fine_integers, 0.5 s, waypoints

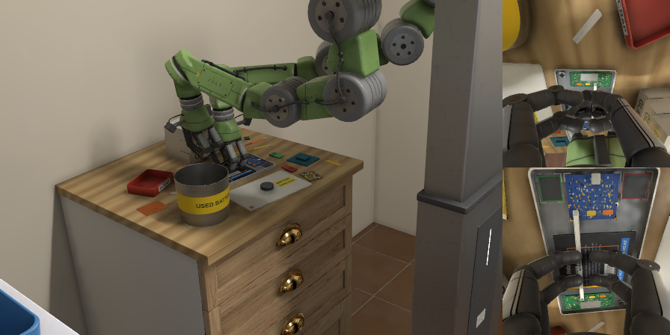R 520 126 901, -6 1 -100, -99 14 6, 9, tips 19 -12 130, 18 12 131, -18 13 131, -18 -12 130. L 521 215 971, -2 -13 -99, 99 -14 0, 0, tips 0 0 147, 18 -11 108, -18 -11 108, -18 11 108. Base. Camera -632 1231 1628, 63 -65 -41, -74 -67 -6
52030,12575,90097,20351,-23387,-783,890,1866,-1242,12968,1842,1248,13077,-1842,1315,13059,-1842,-1244,12984,52068,21493,97150,22986,20024,-1572,0,0,11,14681,1842,-1140,10819,-1842,-1118,10845,-1842,1125,10807,0,0,0

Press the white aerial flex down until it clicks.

51911,12546,89173,20326,-23349,-803,1073,1864,-1340,13152,1842,1351,13054,-1842,1297,13057,-1842,-1348,13087,52088,21481,97133,22991,20028,-1575,0,-3,20,14698,1842,-1207,10885,-1842,-1131,10862,-1842,1146,10791,-2,-9,0
